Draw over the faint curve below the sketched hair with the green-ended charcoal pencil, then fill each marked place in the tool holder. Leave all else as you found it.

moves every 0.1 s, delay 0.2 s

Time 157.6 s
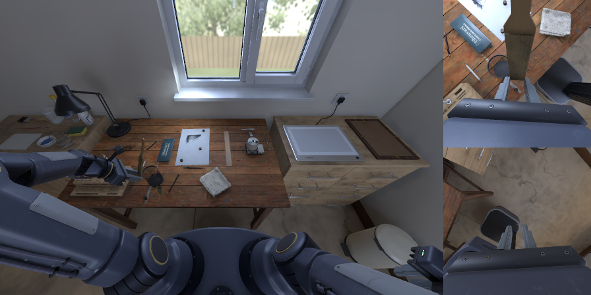C550 R613630249500600500564500424022e546536232 L399652338533589531569500427031e408543273 E500550

L445516531504470498500
L446516530505472499500
L447516530506472499500
L458516529506477500500
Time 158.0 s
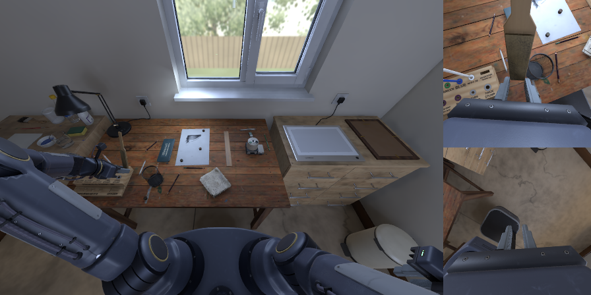C550 R613630249500600500564500424022e546536232 L375660351519586547593499463031e400552285 E500550

L471514528507484500500
L484512525507491500500
L496510521507497500500
L502507515505500500500
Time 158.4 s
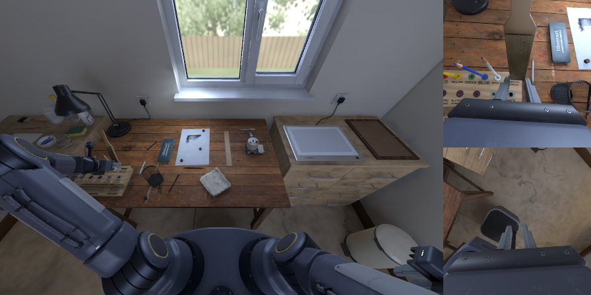C550 R613630249500600500564500424022e546536232 L356667364502581558600500497031e393562292 E500550

L502504508503500500500
L502501504502500500500
L501499502
hold
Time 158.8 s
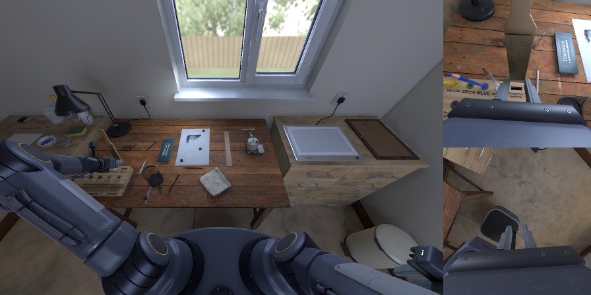C550 R614630249500600500564500424022e546536232 L355671370501577564600500500031e388567293 E500550

hold
hold
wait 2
L502499499
L503499499
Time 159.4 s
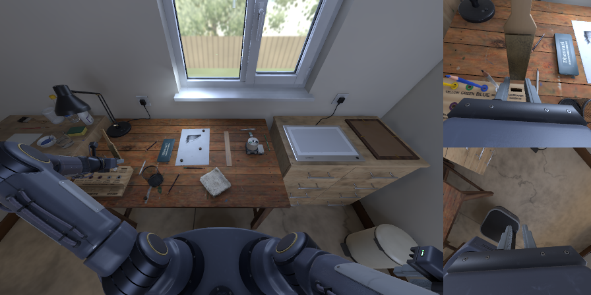C550 R613630249500600500564500424022e546536232 L355671371500577564600500500031e388567293 E500550

hold
hold
hold
hold
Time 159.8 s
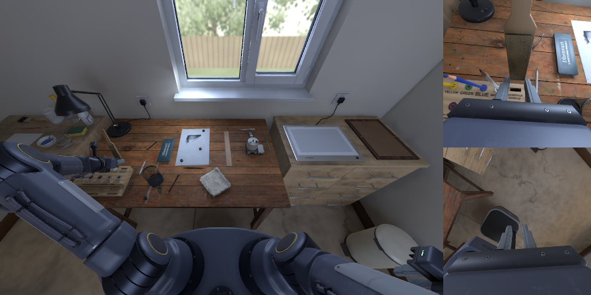C550 R613630249500600500564500424022e546536232 L355671371500577564600500500031e388567293 E500550

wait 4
L523488497495500500500
L545477494489500500500
L556471493487500501500
L556473492486500501500
L555480492486500500500e555474508
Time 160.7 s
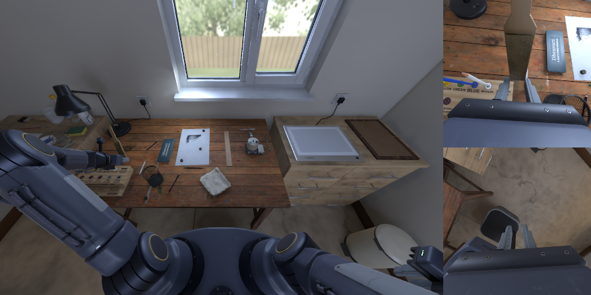C550 R614630249500600500564500424022e546536232 L368665369500583556600500500031e396560294 E500550

L556486492486500499500e553481508
L558494492486500500500e550487509
L561501492486500500500e549492511
L561505492486500500500e548496513
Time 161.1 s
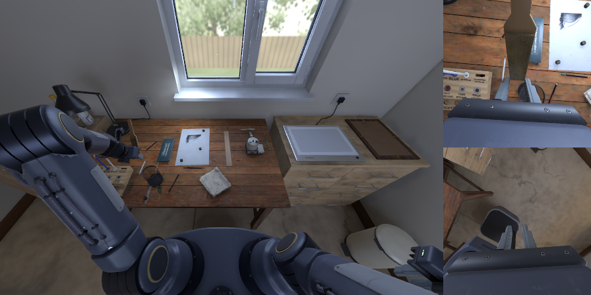C550 R613630249500600500564500424022e546536232 L388658367500591541600500500031e418548297 E500550

L561505491486500500500e548500512
L559505492486500500500e547503510
L559505492487500500500e545506509
L561505492487500500500e544508508
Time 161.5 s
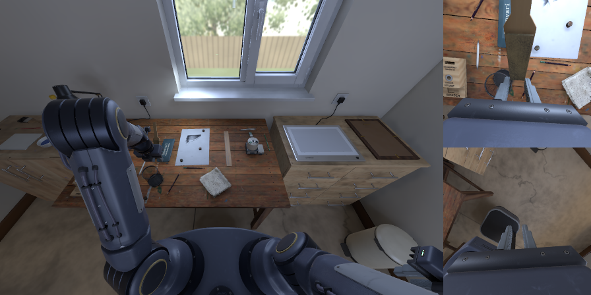C550 R613630249500600500564500424022e546536232 L417659363500598519600500500031e439546301 E500550

L560505492486500499500e541510507
L558505492486500499500
L559505492487500499500
L560505492487501499500
